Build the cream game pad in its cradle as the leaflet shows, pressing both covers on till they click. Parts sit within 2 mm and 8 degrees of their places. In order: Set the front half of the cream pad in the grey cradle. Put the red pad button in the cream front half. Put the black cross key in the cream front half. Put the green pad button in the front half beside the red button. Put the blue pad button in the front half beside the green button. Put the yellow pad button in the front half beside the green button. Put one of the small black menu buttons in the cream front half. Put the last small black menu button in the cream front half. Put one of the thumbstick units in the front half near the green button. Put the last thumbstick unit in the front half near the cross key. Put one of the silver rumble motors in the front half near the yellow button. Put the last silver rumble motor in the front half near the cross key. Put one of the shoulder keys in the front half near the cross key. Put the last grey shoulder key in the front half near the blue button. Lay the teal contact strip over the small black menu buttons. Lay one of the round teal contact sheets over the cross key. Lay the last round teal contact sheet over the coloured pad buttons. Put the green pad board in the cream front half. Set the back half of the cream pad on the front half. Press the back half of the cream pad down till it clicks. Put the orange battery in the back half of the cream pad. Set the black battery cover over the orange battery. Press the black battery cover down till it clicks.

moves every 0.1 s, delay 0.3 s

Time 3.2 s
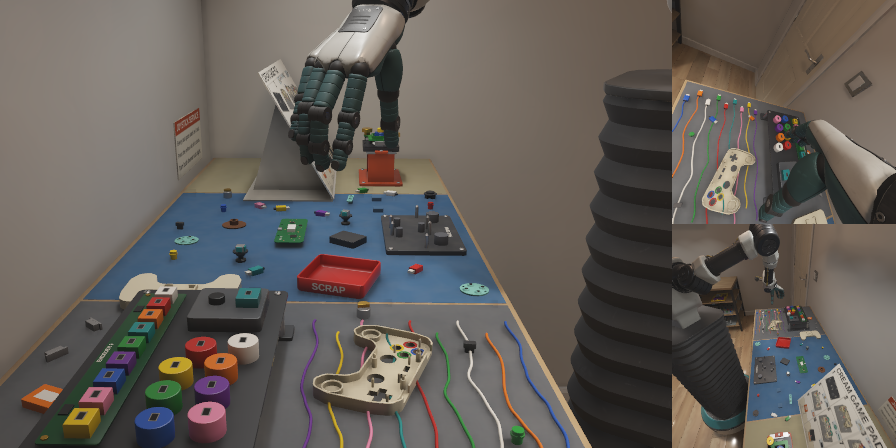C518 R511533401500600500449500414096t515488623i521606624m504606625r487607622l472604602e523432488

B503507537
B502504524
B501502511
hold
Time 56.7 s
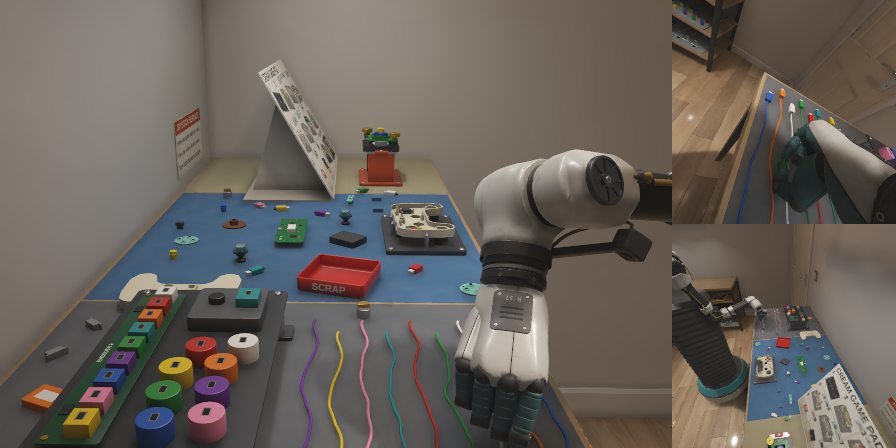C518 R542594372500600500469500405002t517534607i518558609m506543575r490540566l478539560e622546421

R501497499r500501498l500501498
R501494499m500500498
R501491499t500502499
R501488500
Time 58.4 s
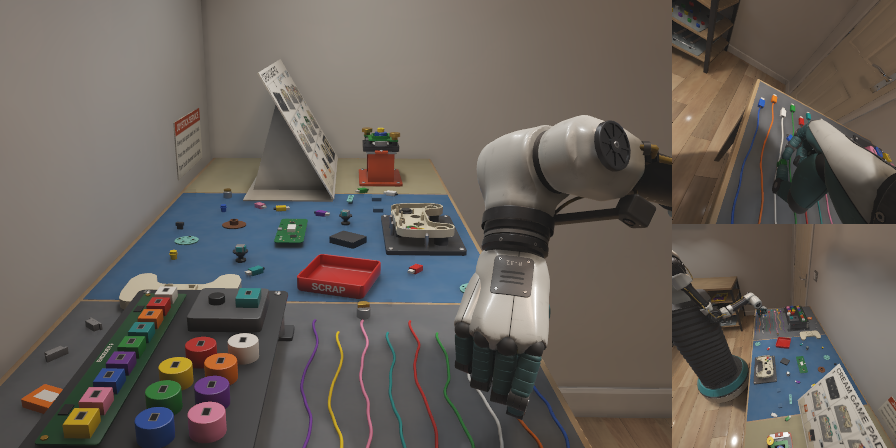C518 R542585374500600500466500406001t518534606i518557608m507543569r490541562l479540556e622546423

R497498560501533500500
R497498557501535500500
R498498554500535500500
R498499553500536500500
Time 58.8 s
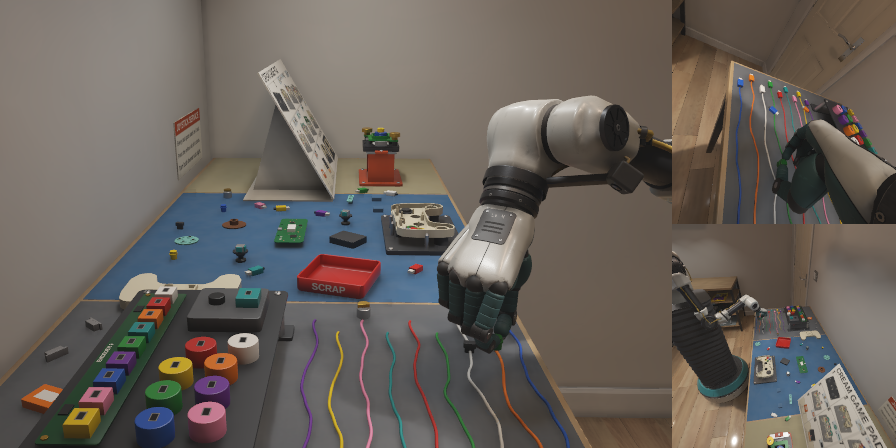C518 R541581395500600500439500421001t518534606i518557608m507543569r490541562l479540556e627546444

R497499551500536500500
R497499549501536500500
R497498549501536500500
R497499549501536500500
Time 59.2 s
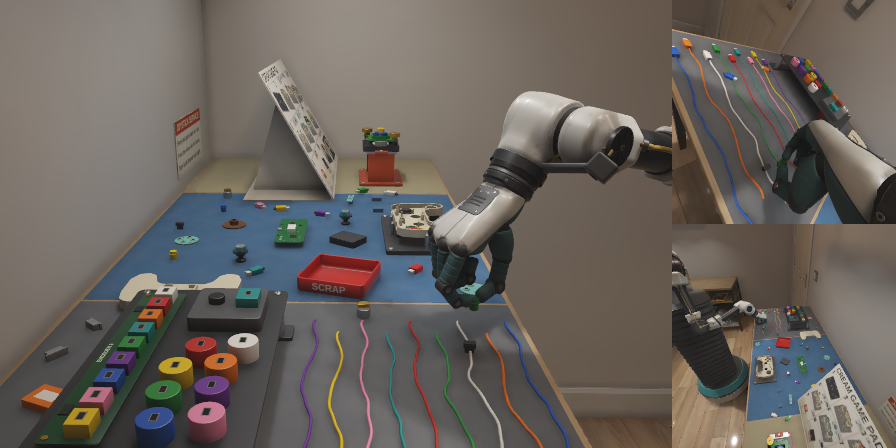C518 R540581417500600500410500457001t518534606i518557608m507543569r490541562l479540556e633542462

R497499548501536500500
R497499548501536500500
R497498548501536500500
R497499549500536500500
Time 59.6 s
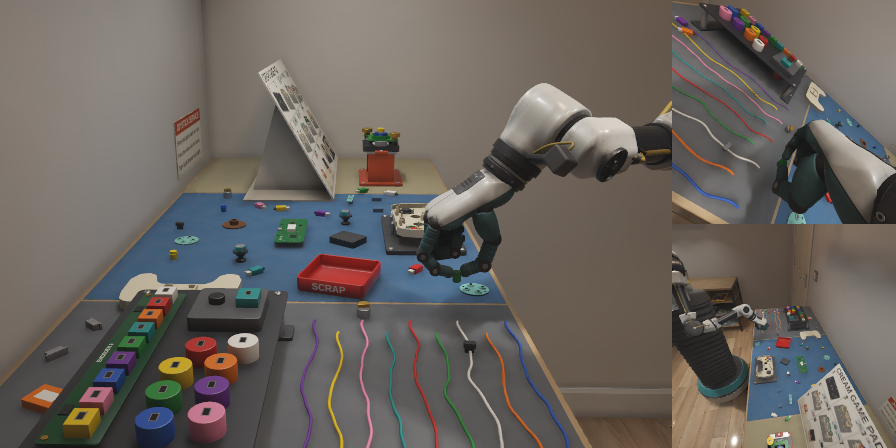C518 R539580436500600500400500503001t518534606i518557608m507543569r490541562l479540556e635537472

R497499550500536500500
R497499551500535500500
R496498554501536500500
R496497555501535500500
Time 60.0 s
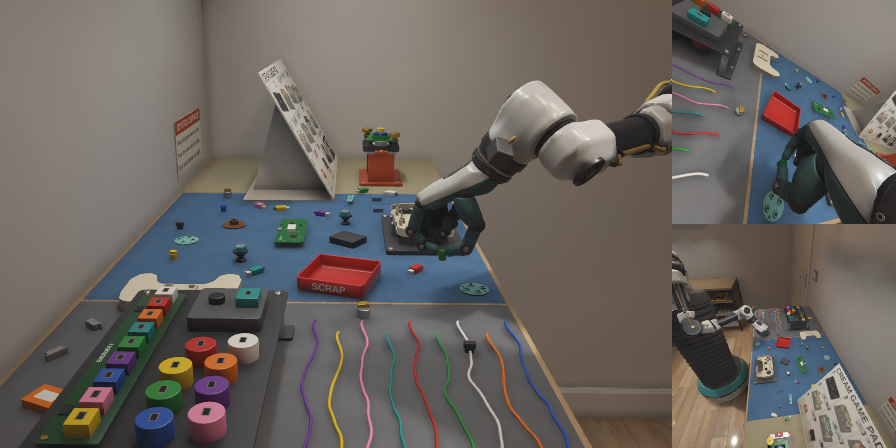C518 R538580455500600500413500549001t518534606i518557608m507543569r490541562l479540556e632532479

R496497558501534500500
R497498559501533500500t499501500i500497499r500500499
R497499557500529500500
R497500552500524500500
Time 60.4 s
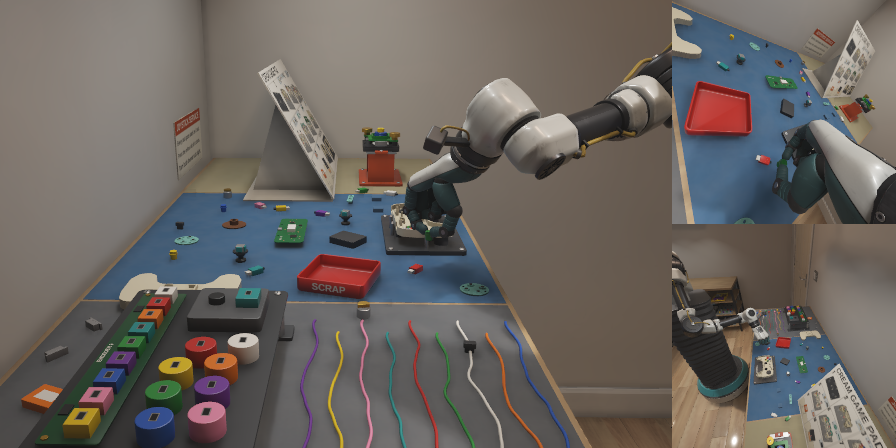C518 R536581476500600499445500583001t518534606i518557608m507543569r490541562l479540556e626525485

R498501542501517500500
R499503531501511499500
R500503518
R500503509500502500500
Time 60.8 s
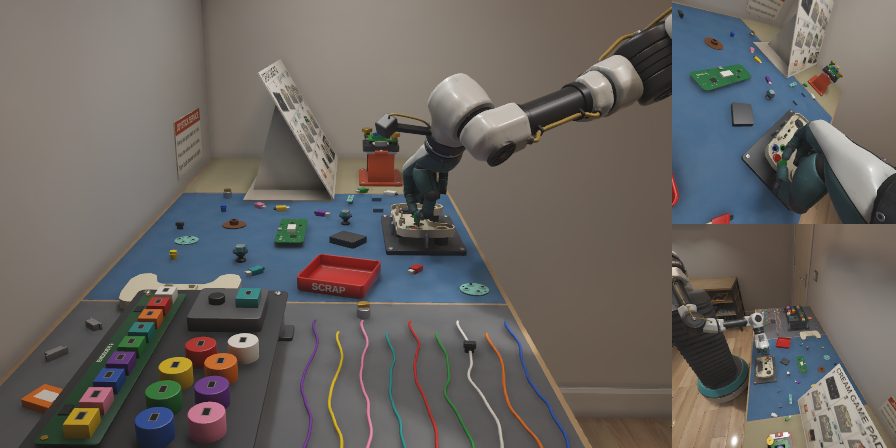C518 R535581496500600499477501597001t517534607i518557608m507543569r490541561l479540556e619517489

R501502502
R501501500
hold
hold
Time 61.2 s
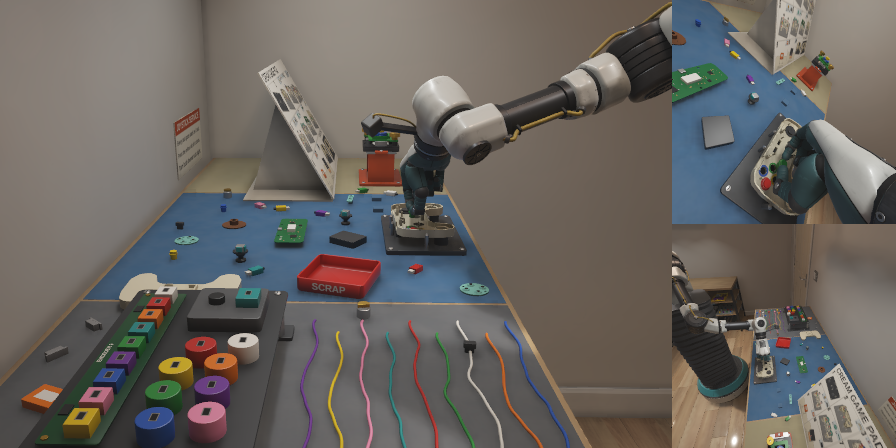C518 R534583508500600499491501600001t517534607i518557608m507543569r490541561l479540556e617517488

hold
hold
hold
R500498498
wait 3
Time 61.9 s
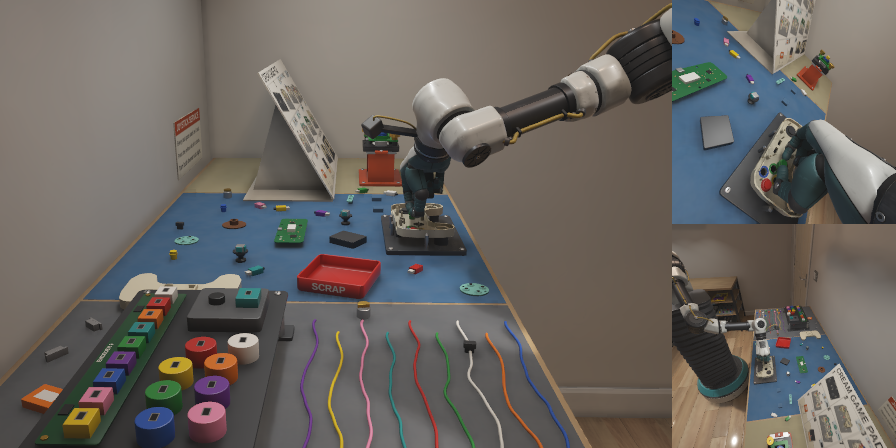C518 R535583508500600499491501600001t517534607i518557608m507543569r490541561l479540556e617517488

R500503497
R500507495
R500507495
hold
hold
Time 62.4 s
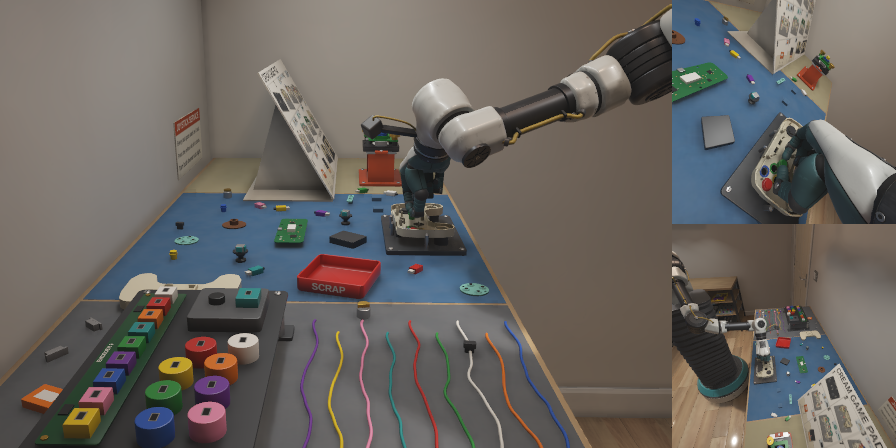C518 R534584508500600500491500600001t517534607i518557608m507543569r490541561l479540556e617518487

R501499499
hold
hold
hold
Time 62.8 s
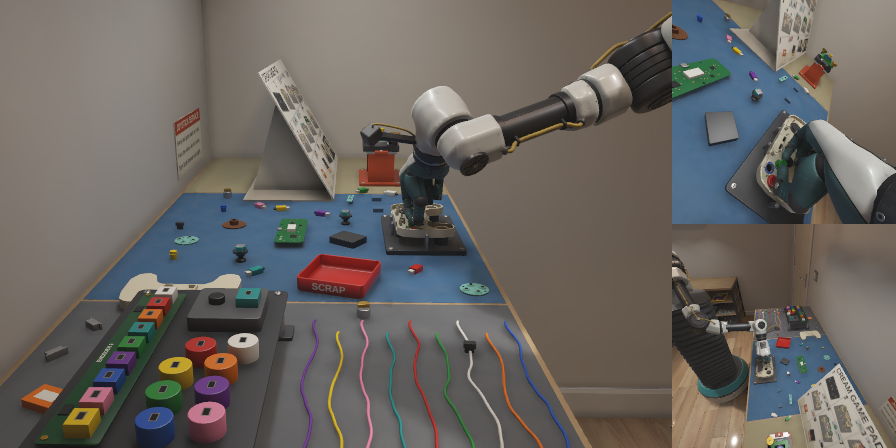C518 R534586507500600500491500600001t517534607i518557608m507543569r490541561l479540556e617520485

R502500500
R503502501
R502503500
R501502499
R500501498t501502499
hold
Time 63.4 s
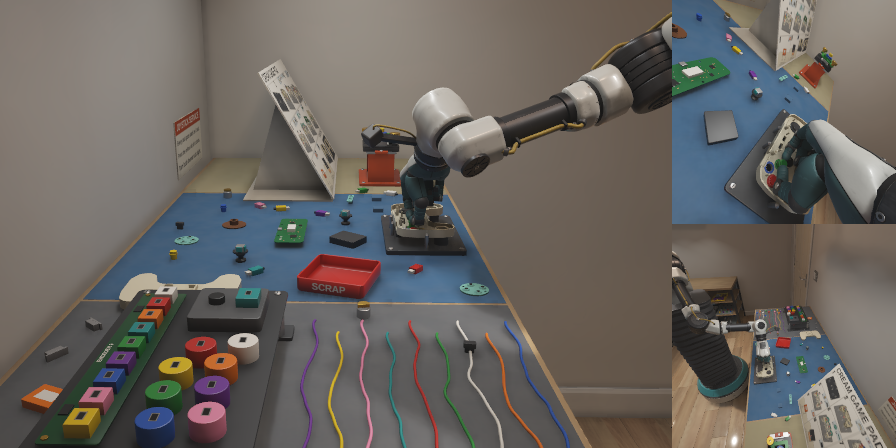C518 R535587507500600500491500600001t517534607i518557608m507543569r490541561l479540556e617521485

hold
hold
Rt500501500i500499499
Rt499500500i500499500
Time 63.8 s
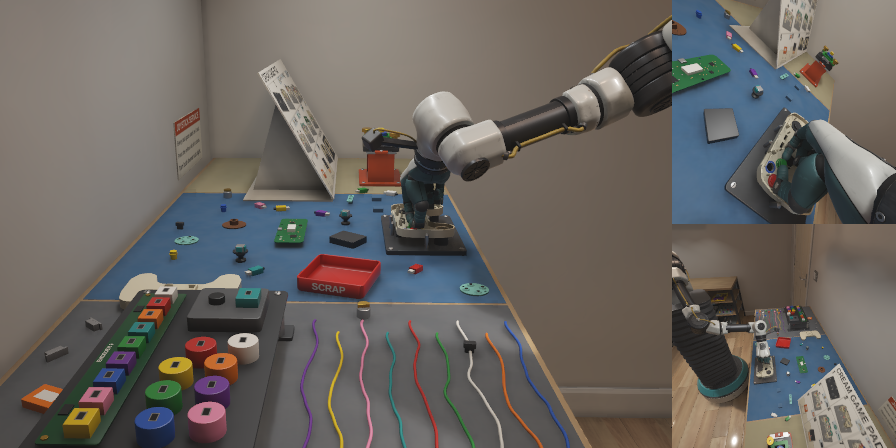C518 R535588507500600499491501600001t517534607i518557608m507543569r490541561l479540556e617522484

Rt500498500i500502500
Rt500497500i500503500
hold
hold
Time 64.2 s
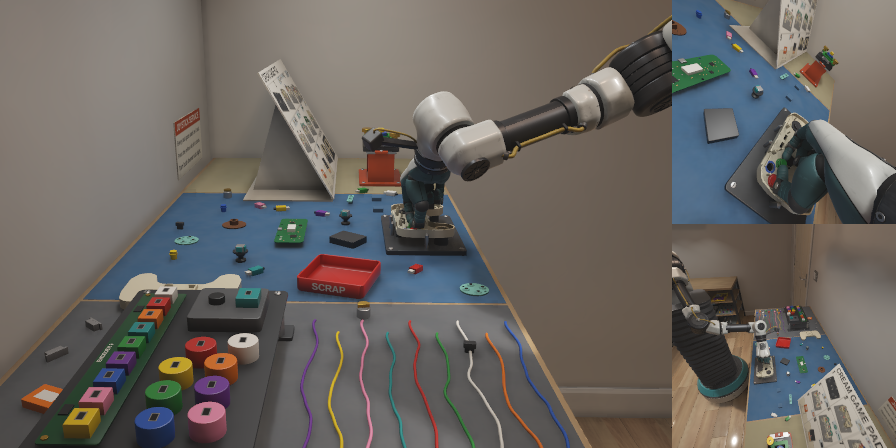C518 R535588507500600499491501600001t517534607i518557608m507543569r490541561l479540556e617521484

hold
hold
R500488499
R500479500
R500475500t500501501i499501500m500500501r500500501l500500501
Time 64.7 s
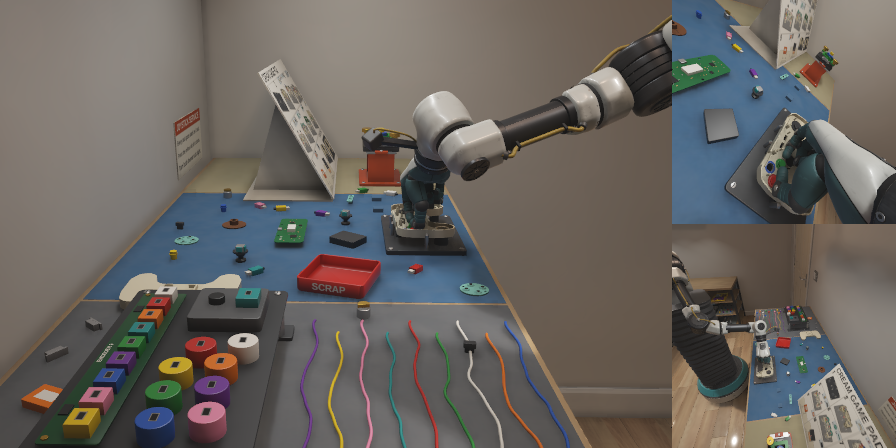C518 R535588507500600499491501600005t517532606i518560608m507543569r490541561l479540556e617521484

R501481499t500502500m500500503r500500502l500500502
R501487499m500500504
R501491499i500500499m500500502r500500502l500500502
Rm500500502r500500502
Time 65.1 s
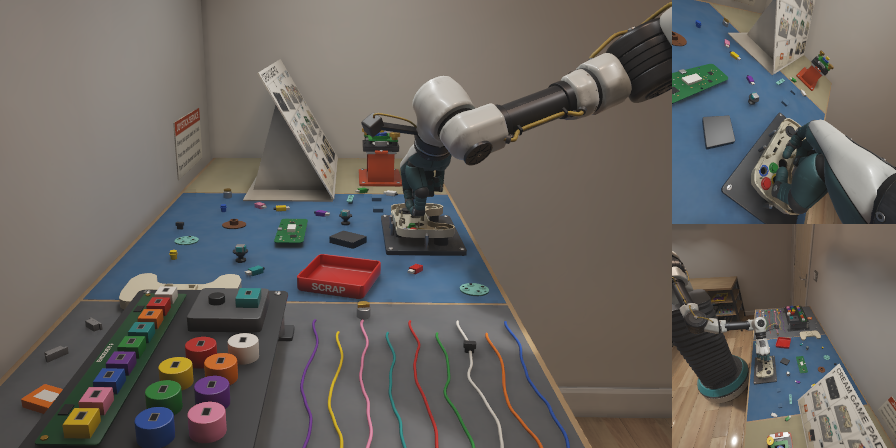C518 R535581507500600500491500600005t517531607i518560608m507543570r490541562l479540556e617517488

hold
Rr500500502l500499501
R500498499
hold
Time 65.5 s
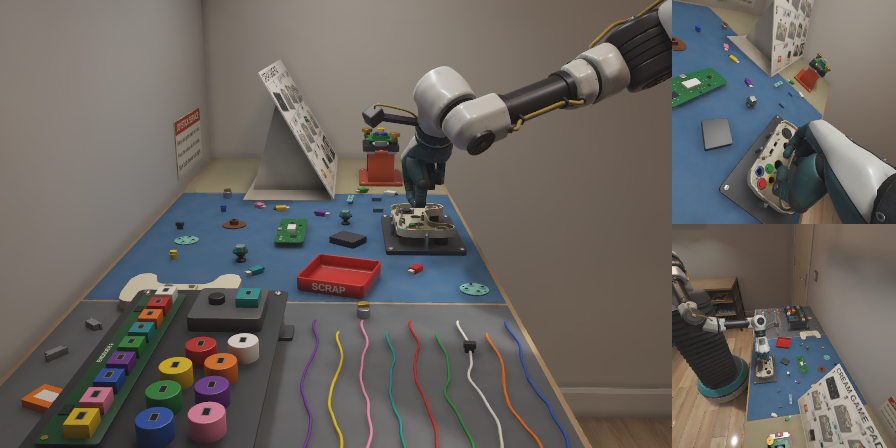C518 R535579507500600500491501600004t517533606i518561608m507543573r490541565l478540559e617514491

hold
Rl501500500 B499498502
B497495503
B495492505
B494489507
B492486509
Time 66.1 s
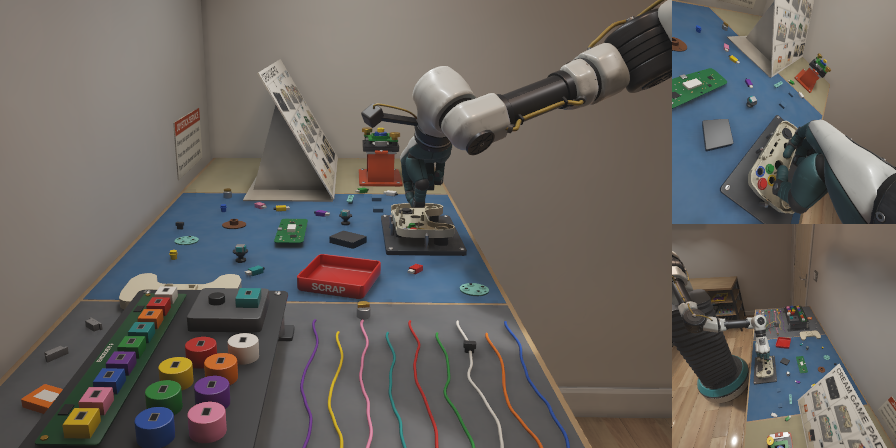C518 R534579507500600500491500600004t517533606i518561608m507543574r490540566l479539559e617514491

B491484510
B489482512
B488480514
B487477516
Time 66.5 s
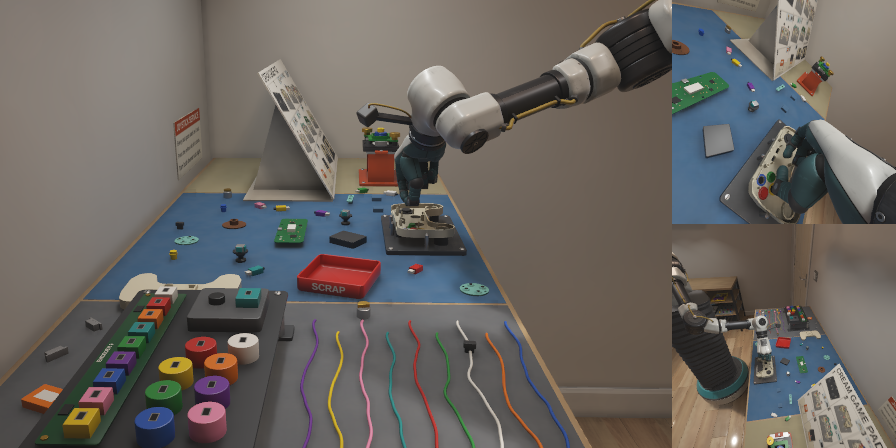C518 R532579510500600500489500599004t517533606i518561608m507543574r490540566l479539559e615514494

B486475516
B485472518
B484470519
B483468521
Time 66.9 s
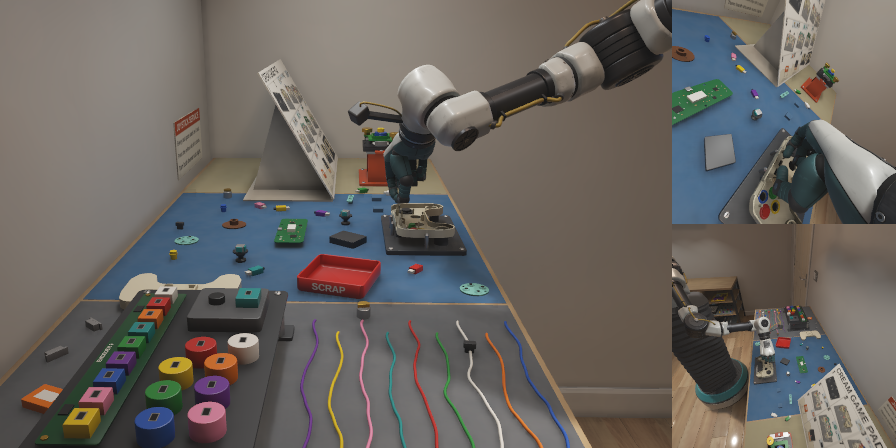C518 R527579514500600500485500599004t517533606i518561608m507543574r490540566l479539559e611514501

B481467522
B480466523
B480465523
B480463524
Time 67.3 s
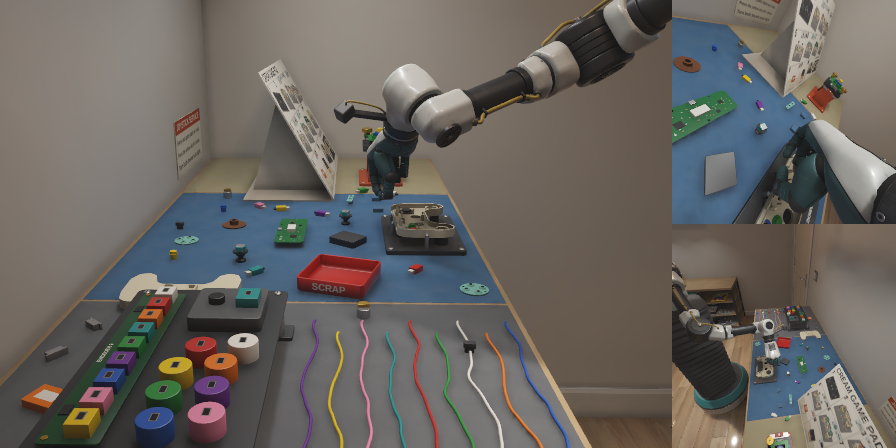C518 R520579520500600500479500598004t517533606i518561608m507543574r490540566l479539559e605514512

B479462525
B479461525
B478460526
B478460526
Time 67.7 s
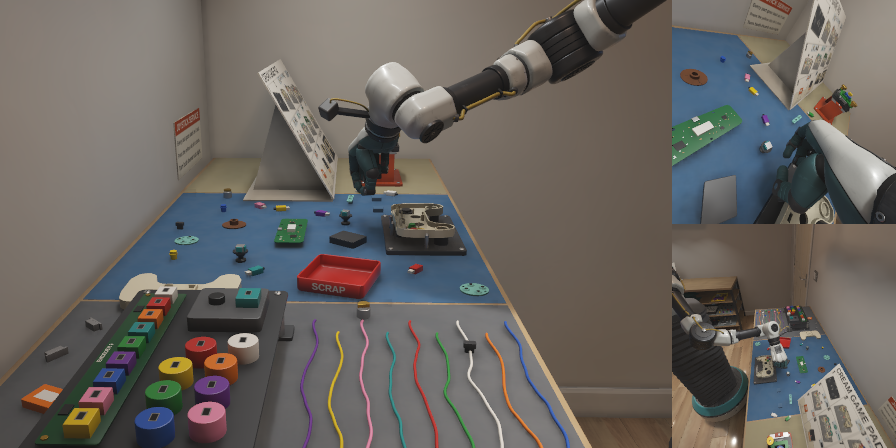C518 R514579525500600500473500596004t517533606i518561608m507543574r490540566l479539559e598514524

B477460526
B478461526
B478460526
B479461526
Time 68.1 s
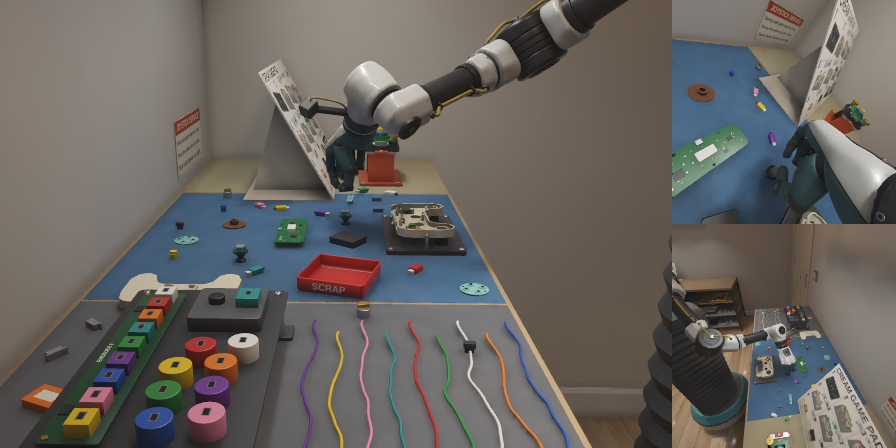C518 R504579532500600500466500594004t517533606i518561608m507543574r490540566l479539559e588514537

B479461525
B479461525
B479463524
B480464524
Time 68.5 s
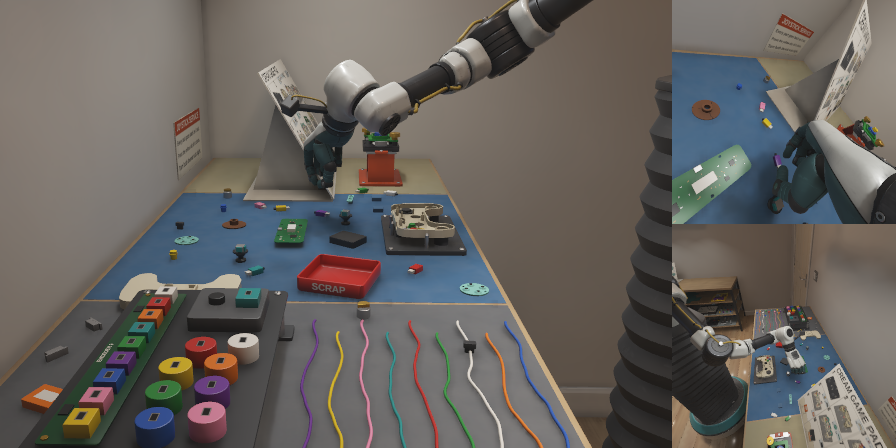C518 R492579538500600500458500591004t517533606i518561608m507543574r490540566l479539559e577514549

B481465523
B481466522
B482469521
B483471520
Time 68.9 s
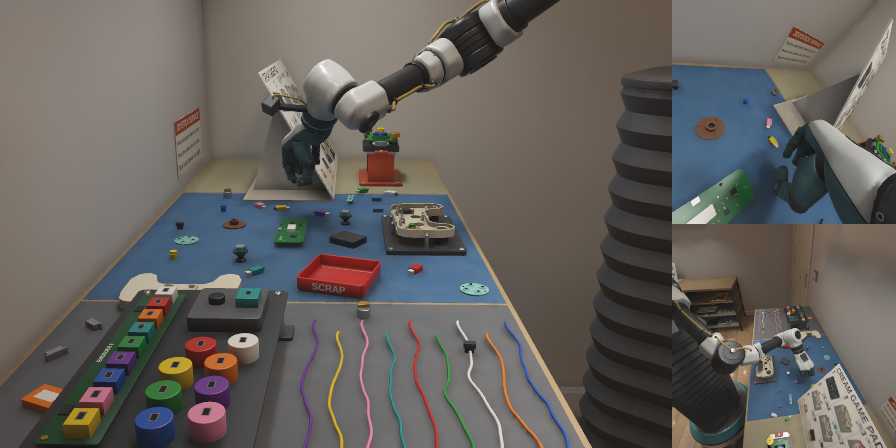C518 R482579543500600500452501588004t517533606i518561608m507543574r490540566l479539559e566514559

B485472518
B486474516
B487476515
B488479514
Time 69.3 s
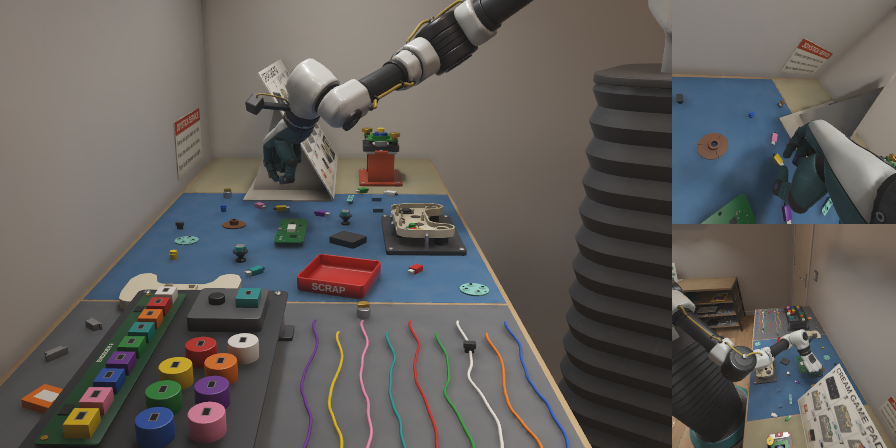C518 R474579546500600500447501585004t517533606i518561608m507543574r490540566l479539559e556514568

B489481513
B490484511
B492486509
B494489507
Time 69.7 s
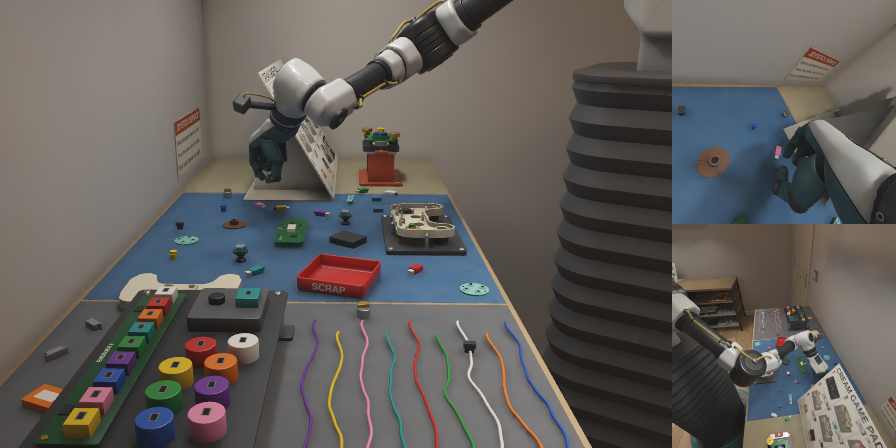C518 R467579548500600500444501583004t517533606i518561608m507543574r490540566l479539559e548514574

B495492506
B497495504
B499497502
hold
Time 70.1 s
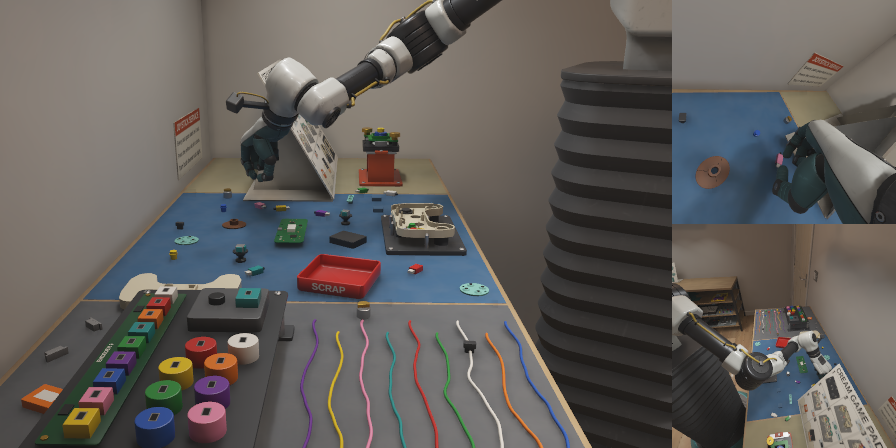C518 R464579550500600500442501581004t517533606i518561608m507543574r490540566l479539559e543514577

hold
hold
R492501503500494500500
R483504506500487500500
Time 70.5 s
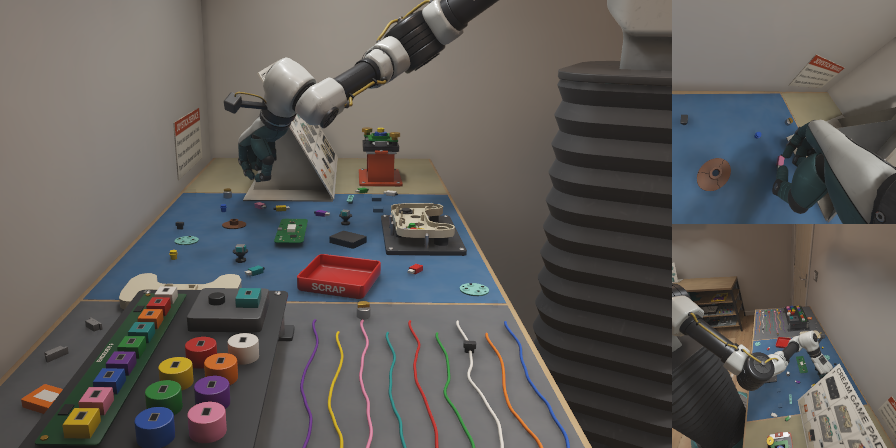C518 R463579549500600500441500581004t517533606i518561608m507543574r490540566l479539559e542514578

R475507508500479500500
R473508508500474501500
R474509509500474501500
R477509508500478501500t500496500i499504500
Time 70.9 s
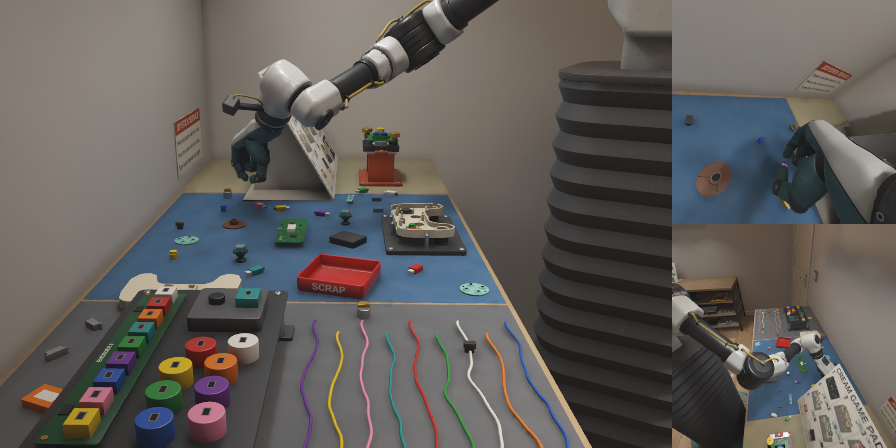C518 R459580551501600500433501574004t517533606i518561608m507543574r490540566l479539559e542514578

R484509505500486501500
R490508502500493501500
R496505500i500501500
hold
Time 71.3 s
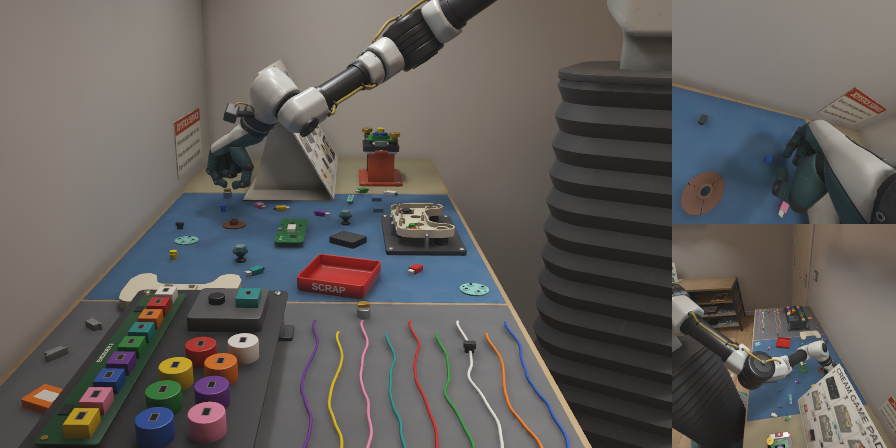C518 R448584554500600500413500550007t517531606i518563608m507543574r490540566l479539559e541513578

R501499499
hold
hold
R500505498500501500500
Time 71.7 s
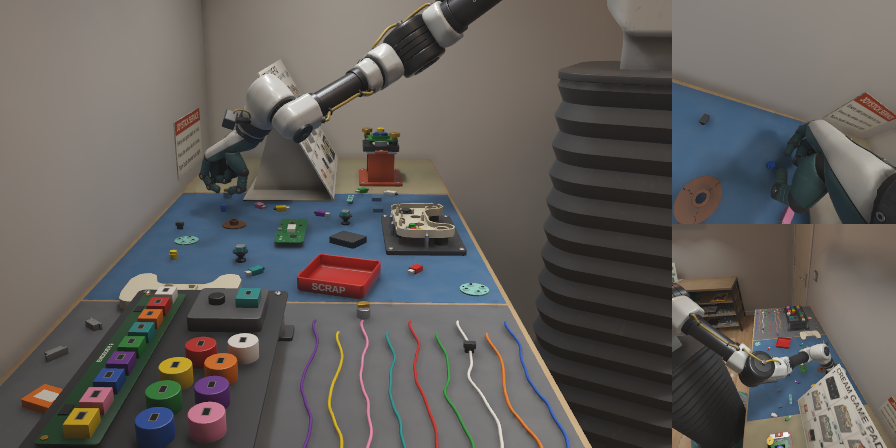C518 R446587555500600500411500547010t517529606i518565608m507543574r490540566l479539559e542516574

R499511497500502500500
R499514496
R499511497
R501508498
R502505499
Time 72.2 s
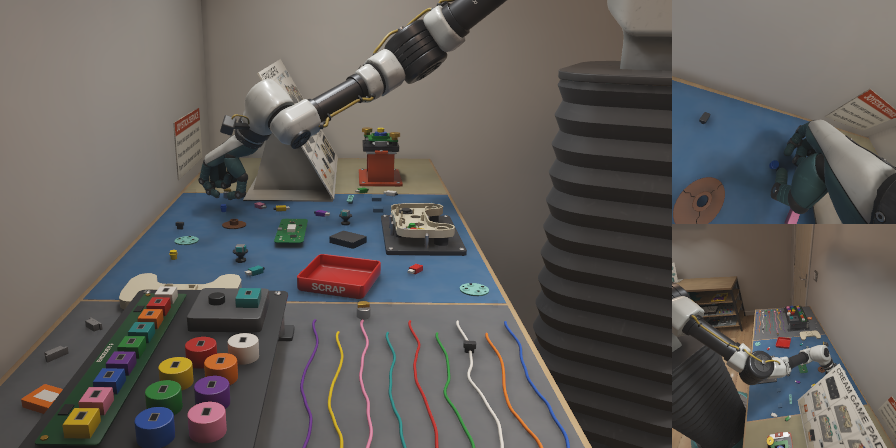C518 R446590554500600500412500548010t517529606i518565608m507543574r490540566l479539559e542518571

R502502500
hold
R501499500
hold
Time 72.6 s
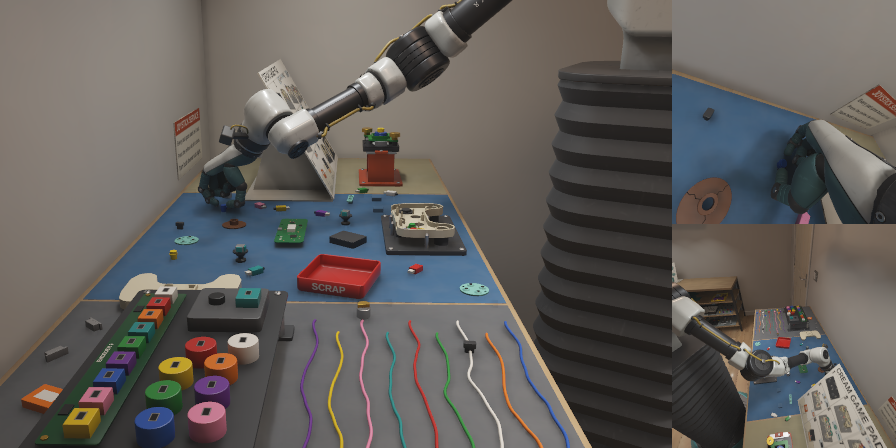C518 R445594553500600500412500548010t517529606i518565608m507543574r490540566l479539559e542521566

Rt500505500i500495500
hold
Ri500495500
Ri500495500
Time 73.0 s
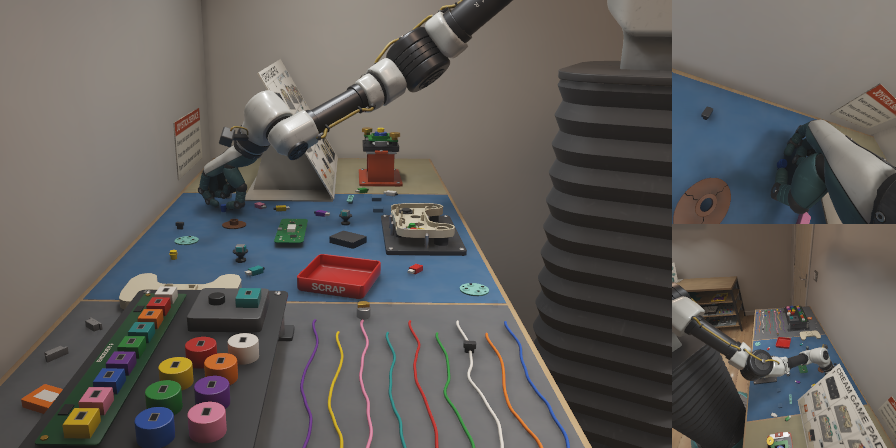C518 R445594554500600500412500548010t517529606i518565608m507543574r490540566l479539559e542522566

Rt500501500i500495500
Rt500497500i500497500
Rt500500499i500499499r500500499l500500499
Rm500500498r500500497l500500498
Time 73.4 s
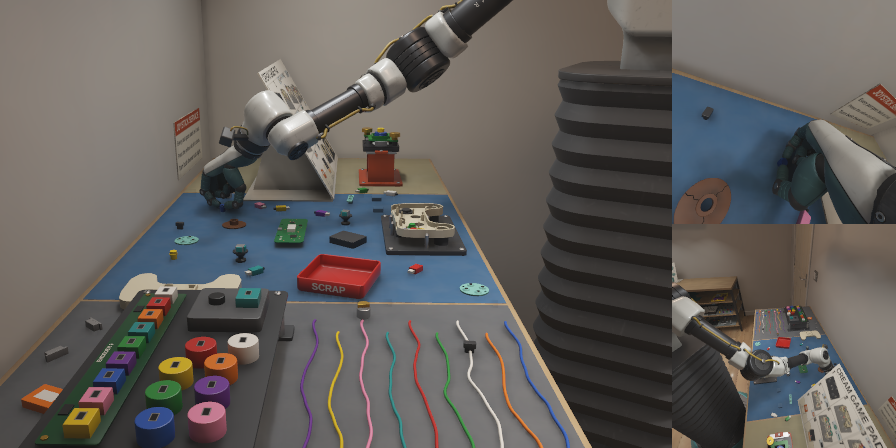C518 R445594554500600500412500548002t517534607i518559608m507543574r490540566l479539559e542522566

Rt501503499i501498499m500500497
Rr500500497l500500498
R502496499i500498499m500500498l500501498
R502494499
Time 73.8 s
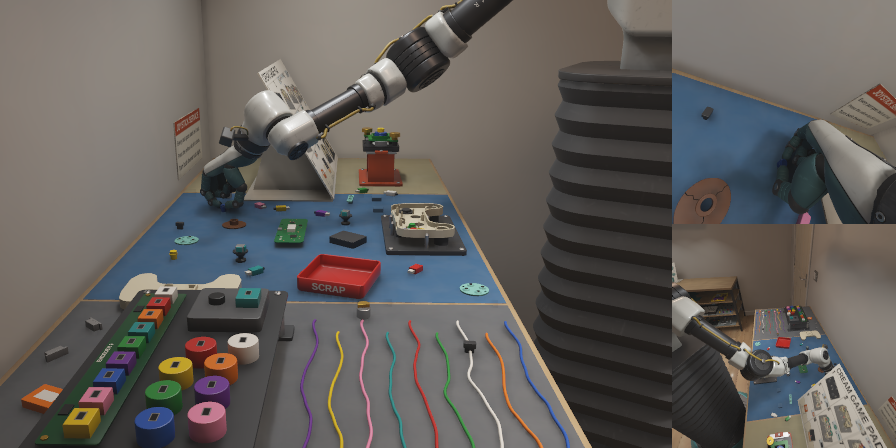C518 R445594554500600500412500548002t517533606i518557608m507543573r491540564l479539558e542522566

R501491500m500500499
R501488501
R501486500
R501487499
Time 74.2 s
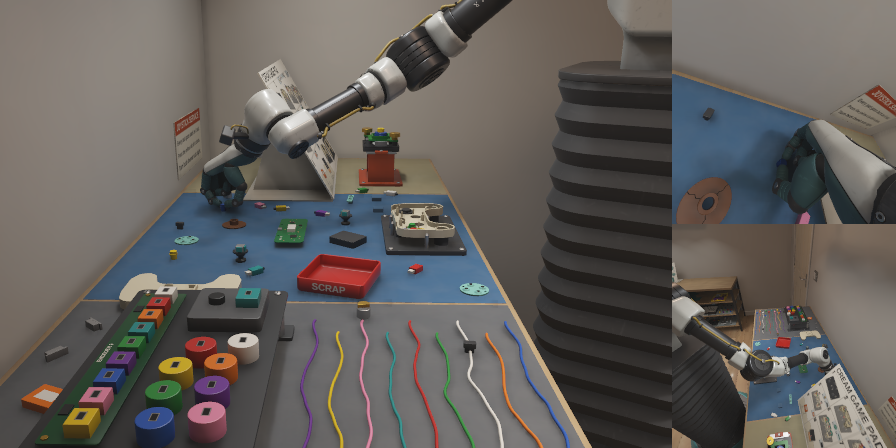C518 R446593553500600500412500548001t518534606i518557608m507543570r491540562l479540556e542521566

R502490499
R501493500
R501495500
hold
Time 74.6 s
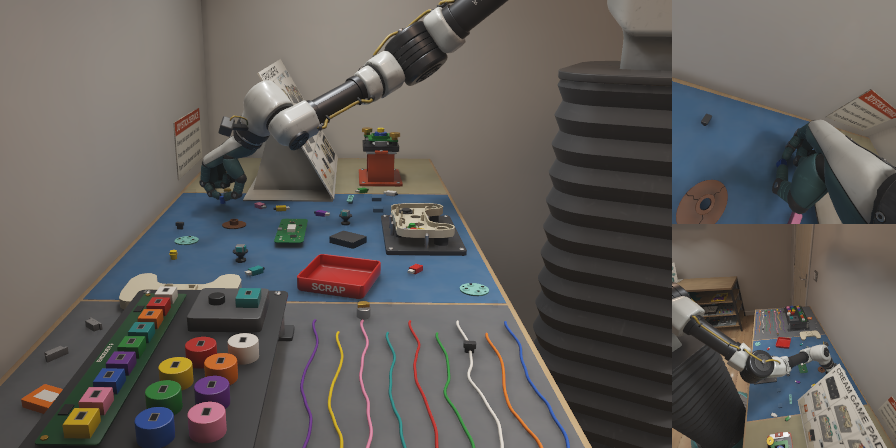C518 R445589554500600500412500548001t518534606i518557608m507543570r491540562l479540556e542519570

hold
R502498499
hold
R502496499
R506488497
R513479493
R527478485500498500500
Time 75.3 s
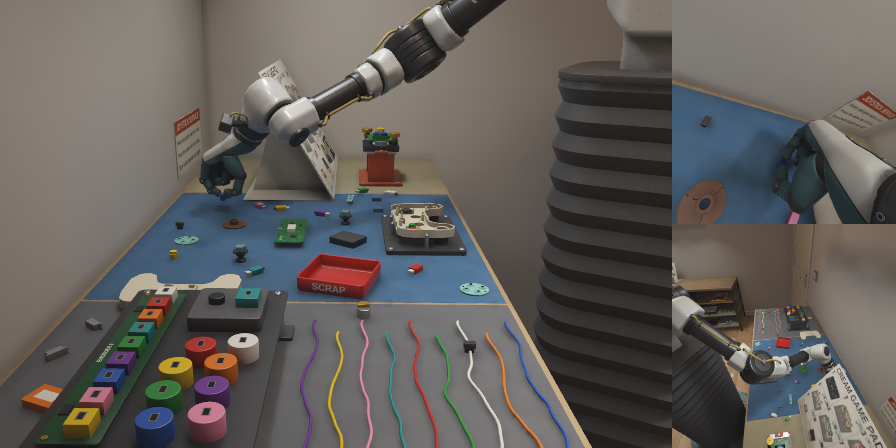C518 R445588554500600500412500548001t518534606i518557608m507543570r491540562l479540556e542518571

R540484478500496500500
R550490473500494500500
R552494471500493499500
R553497470500492499500
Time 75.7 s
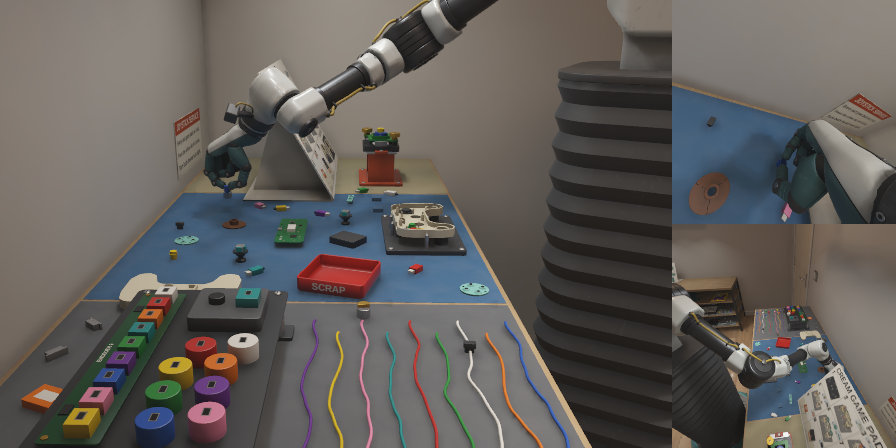C518 R450583551499600500412499548001t518534606i518557608m507543570r491540562l479540556e541512579

R552498470500492499500
R552499470500492499500
R551499470500491499500
R552498470500491500500
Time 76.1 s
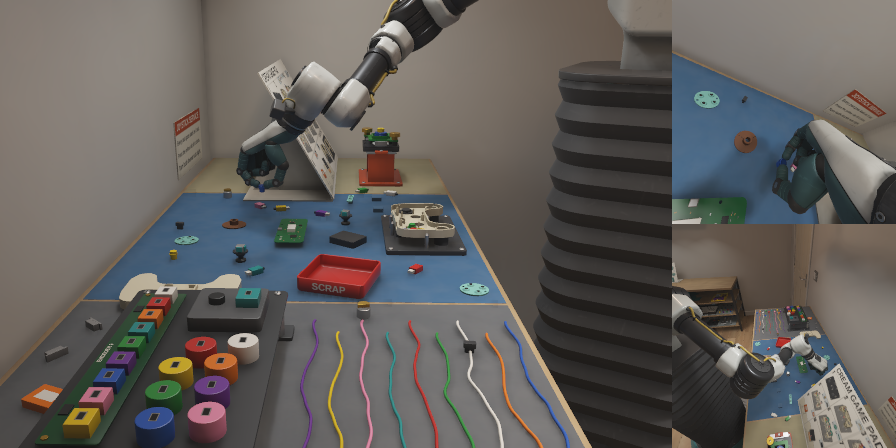C518 R469580540499600500408499540001t518534606i518557608m507543570r491540562l479540556e543503589

R552498469500491500500
R552498470500492500500
R552499469500491499500
R551499470500492499500
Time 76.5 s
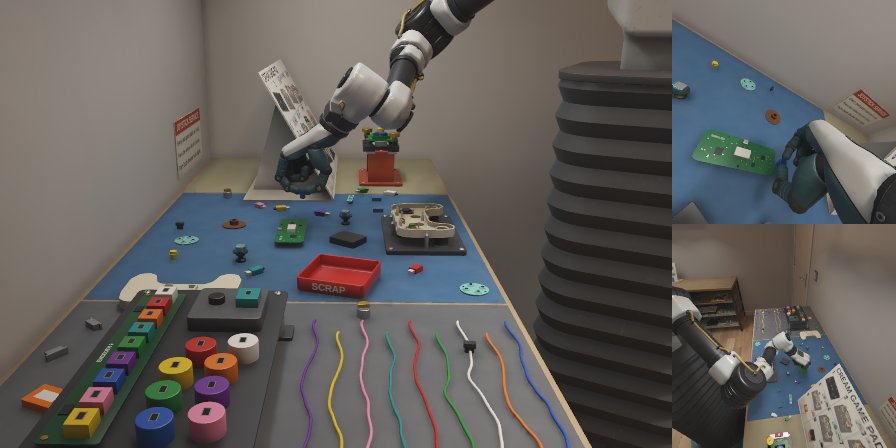C518 R489580529499600500404499529001t518534606i518557608m507543570r491540562l479540556e550511591

R550499470500493499500
R549500471500494500500
R545501473500494500500
R538503478500496500500
